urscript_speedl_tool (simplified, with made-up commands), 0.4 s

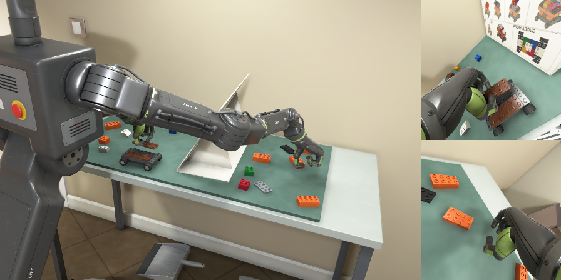R 361 647 1081, 0 100 -1, 99 0 15, 11, tips 18 29 106, 18 65 108, 6 44 74, -10 40 66, -21 39 59. L -216 616 1162, -1 100 0, -46 0 -89, 7, tips 17 -31 107, 18 -63 108, 6 -44 65, -10 -42 58, -22 -41 52. Base. Camera 693, 2 45 89, 100 -4 0

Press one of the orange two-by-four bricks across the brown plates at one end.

right: speedl(in_tool([0.002, 0.001, 0.001, 0.00, 0.00, 0.00]), a=5)
right: rq_move(225)
right: set_thumb([0.000, 0.000, 0.000])
right: set_index([0.000, 0.000, 0.000])
right: set_middle([0.000, 0.000, 0.000])
right: set_ring([0.000, 0.000, 0.000])
right: set_little([0.000, 0.000, 0.000])
left: speedl(in_tool([0.000, -0.001, 0.001, 0.00, 0.00, 0.00]), a=5)
left: rq_move(255)
left: set_thumb([0.000, 0.000, 0.000])
left: set_index([0.000, 0.000, 0.000])
left: set_middle([0.000, 0.000, 0.000])
left: set_ring([0.000, 0.000, 0.000])
left: set_little([0.000, 0.000, 0.000])
set_base([-0.024, -0.092, 0.336])
